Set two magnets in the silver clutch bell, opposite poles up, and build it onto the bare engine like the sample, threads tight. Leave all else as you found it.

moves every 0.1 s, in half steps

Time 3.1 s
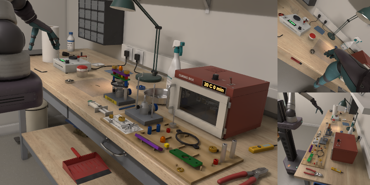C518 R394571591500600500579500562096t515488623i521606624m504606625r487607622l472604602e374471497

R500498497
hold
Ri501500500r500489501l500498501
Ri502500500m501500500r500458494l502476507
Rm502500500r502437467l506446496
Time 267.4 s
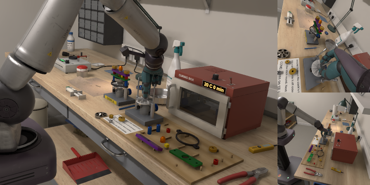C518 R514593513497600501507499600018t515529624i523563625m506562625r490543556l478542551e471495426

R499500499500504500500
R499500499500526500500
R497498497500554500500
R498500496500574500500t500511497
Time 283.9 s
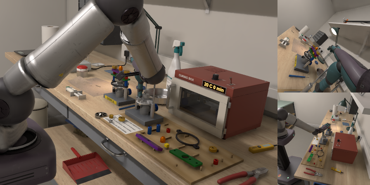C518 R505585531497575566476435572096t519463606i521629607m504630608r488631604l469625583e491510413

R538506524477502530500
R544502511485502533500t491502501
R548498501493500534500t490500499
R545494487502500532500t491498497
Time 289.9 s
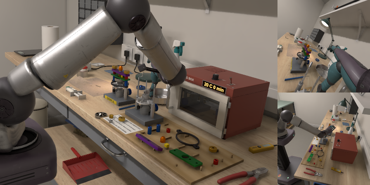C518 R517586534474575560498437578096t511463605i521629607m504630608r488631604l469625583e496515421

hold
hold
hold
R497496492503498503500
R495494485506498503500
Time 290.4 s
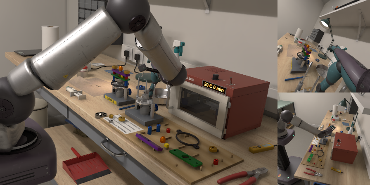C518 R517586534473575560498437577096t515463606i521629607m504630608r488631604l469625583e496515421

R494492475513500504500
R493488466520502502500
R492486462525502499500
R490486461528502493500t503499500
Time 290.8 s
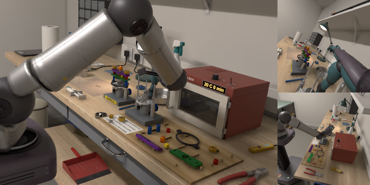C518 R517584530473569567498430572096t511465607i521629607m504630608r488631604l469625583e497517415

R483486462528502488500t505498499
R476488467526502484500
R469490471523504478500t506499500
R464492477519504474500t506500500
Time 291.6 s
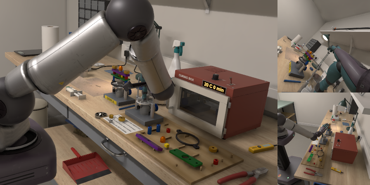C518 R509581523488559580482420557096t518463605i521629607m504630608r488631604l469625583e497517404

R458508504491502478500t499501501
R475504501t497501501
Rt497500500
hold
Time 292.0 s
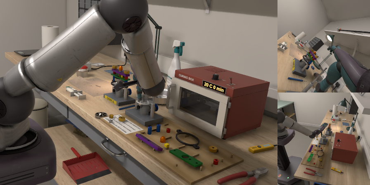C518 R503583524496563578473425560096t517464606i521629607m504630608r488631604l469625583e494514405

Rt499500500
Rt499500500
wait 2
R499484499
R499466499
R499442499
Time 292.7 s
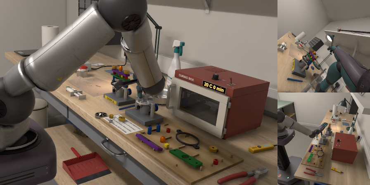C518 R503581524496563577473425560096t515464606i521629607m504630608r488631604l469625583e493512405

R499424499
R499412499
R497412500
R499426499
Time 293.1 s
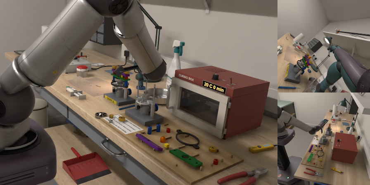C518 R503568524496563577473425560096t515464606i521629607m504630608r488631604l469625583e485505404

R499446499
R499466499
hold
hold
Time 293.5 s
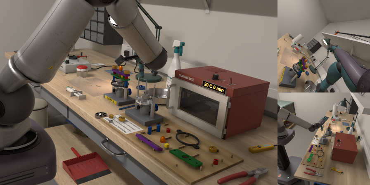C518 R503562524496563577473425560096t515464606i521629607m504630608r488631604l469625583e481501404

hold
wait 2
Rt500502502i501497503m500499502r500498501
Rt501508508i502490510m501494507r499480508l501493508
Rt500517513i503486512m502485512r500433503l503462522
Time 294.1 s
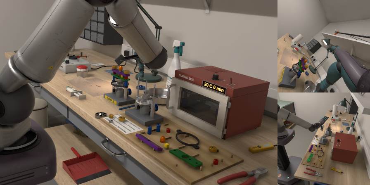C518 R503561524496563577473425560096t515466609i522626611m504628611r487625607l469623586e480501404

Rt501519513i502478514m502480514r502420476l508427508
Rt502515508i501485508m501483510r503440453l509426470
Rt500509504l505458457
Rl502489472
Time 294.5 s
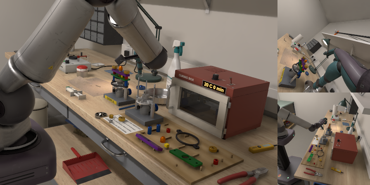C518 R503561524496563577473425560096t517486622i524604625m506607625r490541571l478539571e480501404

Rl500500490
Rr500500498l501500496
Rr500500499
Rl501500498
Rt500508501i500497500m500494500l500500499
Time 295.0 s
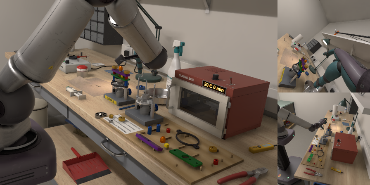C518 R503561524496563577473425560096t515488623i524603625m506606625r490540566l479539560e480501404

R503504494490504502500t500516501i500489500m500487500
R507510490477510504500t499515501m501487501
R512516484459516506500t499512500i500494498m501487500
R518520481446520507500t500513500i500491499m500488500
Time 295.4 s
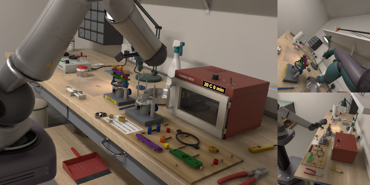C518 R504563523498571571477431568071t515505624i523592625m507591626r490540566l478539560e476498405

R522522477439524509500t500514500i500488500m500488500
R526524475437526509500t500512500i500487500m500488500
R528524476435528508500t500508500i500488500m500488500
R528524476435528508500t500501500i500499500m500498500
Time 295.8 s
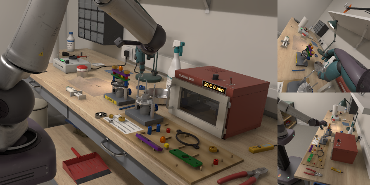C518 R508568519501588547488454588044t515519625i523578625m506577625r490540566l478539560e464491413

R526526478439526509500t500500499i500498500m500497500
R525530479444526507500t500502499i500498500m500497499
R521538481451522506500t501510498i500493499m500493498r500500498l500500498
R518546484459518503500t500499500i501500500m500499500r501500500l501500500
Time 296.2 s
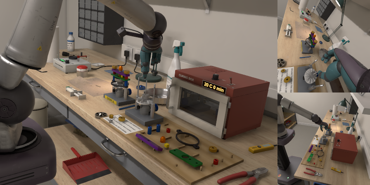C518 R512574514501599512504488599033t515523623i523573625m506571624r490540566l478539559e460490422

R511554488473512502500t500504500i500498500m500498500r500500499l501500499
R505560491t500497501i500500501m500502501r500500501l500500501
R503558494t500504500i499498500m500498500l500501500
R498548496t500498501i500499500m500501501l500500501
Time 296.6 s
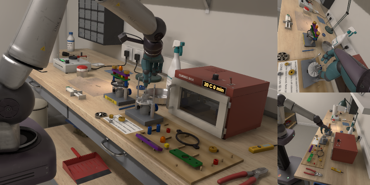C518 R514583513500600501509499600032t515524624i523571625m506570625r490540566l479539559e462491426

R497532497
hold
R499506499500500500500m500501500
hold
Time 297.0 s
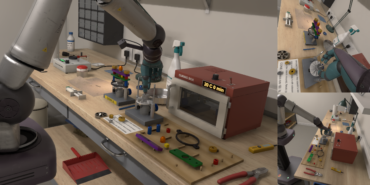C518 R514587513500600500509500600033t515523625i524571625m506571626r490540566l479539560e464492427

hold
R500498497
hold
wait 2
R499514499500498500500
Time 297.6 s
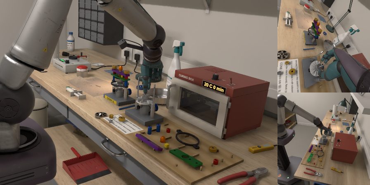C518 R514587513500600500509500600033t515523625i524571625m506571626r490540566l479539560e464492427

R499528499500494500500
R500538497500492500500
R500538497500492500500t500506500i500495500m500494500
R500526497500494500500
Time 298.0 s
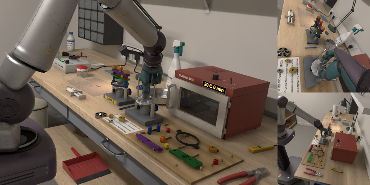C518 R514593513500600500505500600028t515526625i524568625m506568626r490540566l479539560e468494427

Rt500506500i500495500m500494500
Rt500505500i500495500m500494500
Rt500505500i500495500m500499500
Rt500504498i500498499m500497498
Rt501515495i499494498m499492496r500500498l500500498
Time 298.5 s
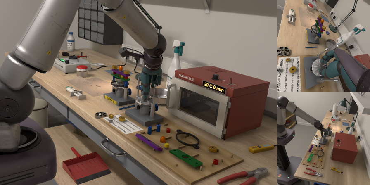C518 R514594513500600500504500600020t515530625i524564626m507565626r490540566l479539560e469495427

Rt502524491i498489496m499487495r500500497l501500497
R500498497500502500500t503527489i498487495m499485494r500500497
R500498497500510500500i498487495r500500497l501501497
R500498497500522500500t503526490r500500497
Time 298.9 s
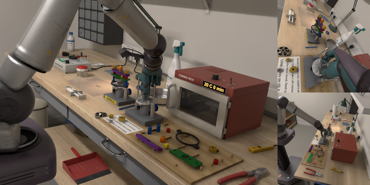C518 R514594513500600500504500600017t515532624i524563625m506564625r490540563l479539557e469495427

R499498499500536500500r500500497l500500498
R499498499500546500500r500500497l500500498
R499498499501552499500
R500498497501554499500r500501497l500501498
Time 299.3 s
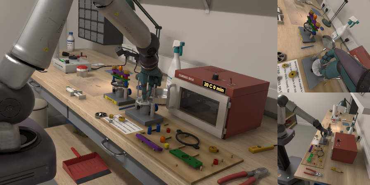C518 R514594513499600500527500596016t515532624i524563625m506564625r490540559l479540554e463492430

R500498497501550499500
R500498497500542500500
R500498497500528500500i497487496r499501499l500501499
hold
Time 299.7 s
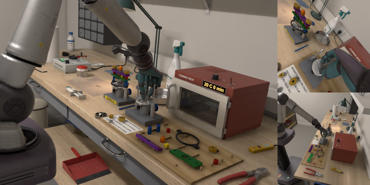C518 R514594513500600500549500587016t515532624i524563625m506564625r490541557l478541552e456490434

hold
Rr500502499
hold
hold
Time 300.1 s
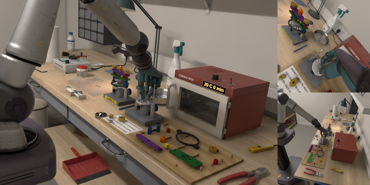C518 R514594513500600500551500586018t516531624i524564625m505564625r490543556l478542551e455490435

Rt501514496i499493498m500493498r500499500
Rt499500500i500499500m500499500
Rt500498500i500502500m500502500
Rt500496500i500504500m500504500
Rt500493500i500507500m500507500r500499502l500499501
Rt500493500i500507500r500497503l500499504
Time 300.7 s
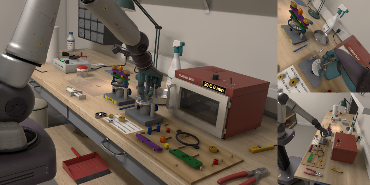C518 R514594513500600500552500586030t516525624i524570625m505570626r490541557l478541552e455490435

Rt499496500i500502500m501503500r500499506l500499503
Rl501498503
R499498499500492500500r500499503l501498503
R497500497500478500500r500500502l501499503
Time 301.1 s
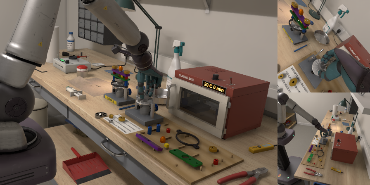C518 R514594513500600500551500586033t515523624i524571625m506571626r490540563l479539556e455490434

R500500497500460500500r500500502
R500498497500442500500r500500502l500500502
R501496499501436499500r500500502
R500496497503438500500
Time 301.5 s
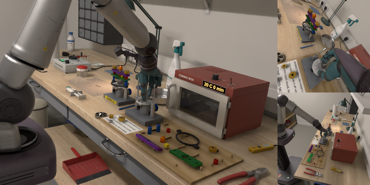C518 R514595513500600499522501597033t515523624i524571625m506571626r490540565l478538559e463492430

R499496499503452500500t500505500i500495500m500495500l500501501
hold
Rt500505500i500495500m500494500
Rt500504500i500495500m500494500
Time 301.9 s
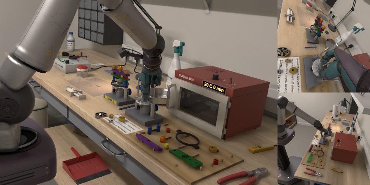C518 R514594513500600500506500600024t515527624i524566625m506566626r490540566l478539560e469495427

R500498497t500504500i500495500m500494500
Rt500504500i500499500m500500499
Rt501506498i499497499m500496498
Rt501516495i499492497m499490496r500501498l501500498
Rt502525491i498486496m499485494r500500497
Rt503526490i498486495m499485493r500500497l501500497
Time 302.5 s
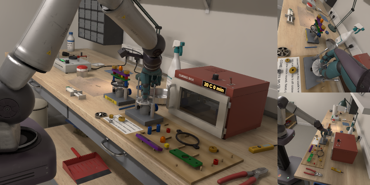C518 R514594513500600500506500600017t515531624i524562625m506564625r490540564l479539558e469495427

R498498496500506500500t503526489i497486495m499485493r500500497
R498498496500516500500r500500497l501500498
R500498497500528500500t503526490m500485494r500500497l500500498
R500498497500540500500r500500497l500500498
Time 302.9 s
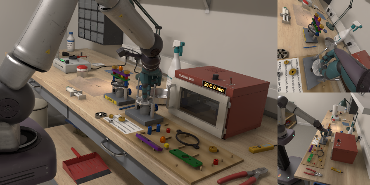C518 R514595513500600500513500599016t515532624i523563625m505563625r490540561l479539555e467494427

R500498497500550500500
R498498496500554500500r500501497l500501498
R498498496500554500500
R498498496500548500500
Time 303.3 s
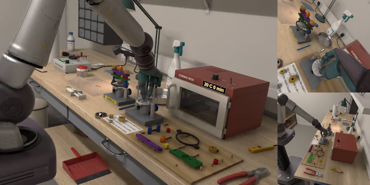C518 R514595513500600500542500591017t515532624i523563625m506564626r490541557l479540553e459491431

R498498496500536500500r499501499l500501498
hold
hold
Rr500502499
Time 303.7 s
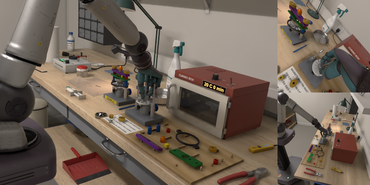C518 R514594513500600500553500585017t515532624i523563625m506563626r490542556l478541551e454490435

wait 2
Rt502520493i499489496m499488495
Rt500507498i500496499m500496499
Rt500499500i500501500m500501500r500499500
Rt500497500i499503500m500503500
Rt500495500i499505500m500504500
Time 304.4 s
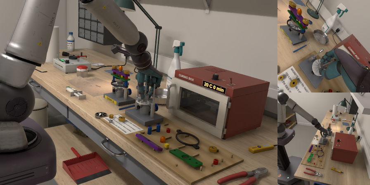C518 R514594513500600500553500585021t515530624i524565626m506566626r490542556l478541551e454490435

Rt500492500i499507500m500506499r500500503l500500503
Rt500494500r500499503l500499503
Ri500502500m500502500r500498507l501498506
R499500499500498500500r500500504l500499503
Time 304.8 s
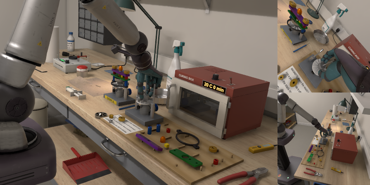C518 R514594513500600500553500585034t515523624i523572626m506571625r490541559l478541554e454490435

R500500497500484500500i501499500r500500504l500500503
R500500497500468500500r500500502l500500502
R501498496500448500500r500500502
R500496497500436500500r500500502l501500501
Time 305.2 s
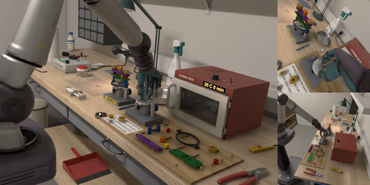C518 R513595513500600499541501591034t515522624i524571626m506571626r490541564l478540558e459491432

R501494499503434500500l501500501e564522467
R501496499503442500500t500504501i500494500m500494500r500499501
R500496497503460500500
Rt500504500i500494499m500494499
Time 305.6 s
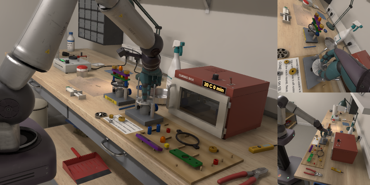C518 R514594513500600500510500600027t515525625i524566626m506567626r490540566l479540559e468494428

Rt500506500i500494500
Rt500506500i500499500m500499500
Rt500505500
Rt500501499i499497499m500499499
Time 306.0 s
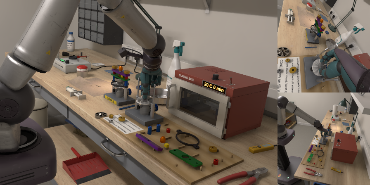C518 R514594513500600500506500600020t515530625i524565626m506566626r490540566l479540559e469495427

Rt501510497i499491498m500493497r500500499
Rt502521493i498486496m500488495r500500497l500500497
Rt503527489i497484494m500485494
R500498497500502500500i497485495r500500497
R500498497500510500500i497485495r500500497l501501498
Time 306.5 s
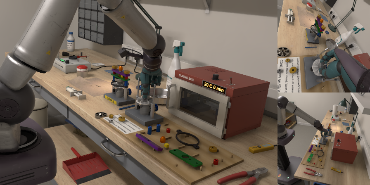C518 R514594513500600500506500600016t515532624i524563625m506564625r490540563l479540556e469495427

R500498497500522500500l501501498
R499498499500536500500r500500497l500501498
R499498499500546500500
R500498497500552500500r500501497l500500498
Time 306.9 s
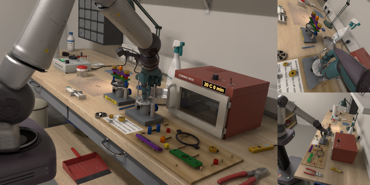C518 R514594513500600500519500598016t515532624i524563626m507564625r490540560l479541554e464493429

R500498497500554500500
R500498497500550500500l500501498
R500498497500542500500m499486494r499501499
R500498497499528499500
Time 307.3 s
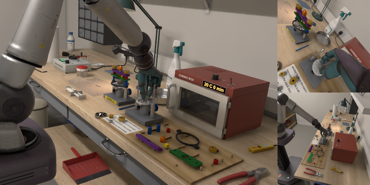C518 R513595513499600500548500588016t515532624i524563626m506564625r490541557l478542552e456491433

hold
Rr500501499
hold
hold
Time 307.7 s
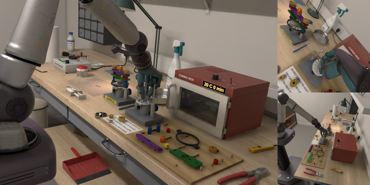C518 R513594513500600500553500585016t515532624i524563626m506564625r490542556l478542551e454490435

hold
Rt502520493i498488496m500490496
Rt501507498i499496499m500496499
Rt500499500i500501500m500501500
Rt500497500i500503500m500503500
Rt500496500i500505500m500505500
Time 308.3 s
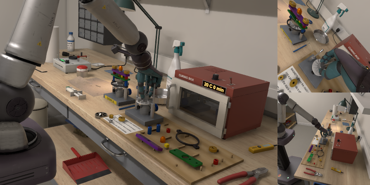C518 R514594513500600500553500585022t515529624i524566626m506567625r490542556l478542551e453490435

Rt500492500i499508500m500508500r500500503l501498502
Rt500494500m500504500r500499504l500499503
Ri500502500m500501500r500498507l500498506
R497498497503498500500
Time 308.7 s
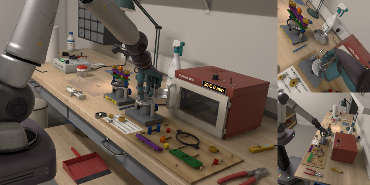C518 R514594513500600500553500585034t515523624i524572626m506572625r490540562l478540556e453490435

R497500497500484500500m500499500r500499505l500500503
R500500497500468500500r500500502l501500502
R500500497500448500500r500500502
R503498497501434501500
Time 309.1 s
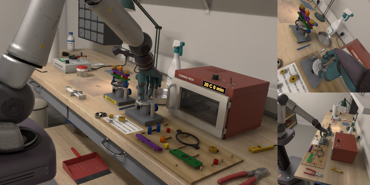C518 R513595513500600499537501593034t515523624i524571626m506571625r490540566l479539559e458491432

R503494497503434500500l500500501
R501494499503442500500t500504500i500493499m500495500
R500496497503460500500
Rt500504500i500494500m500495500
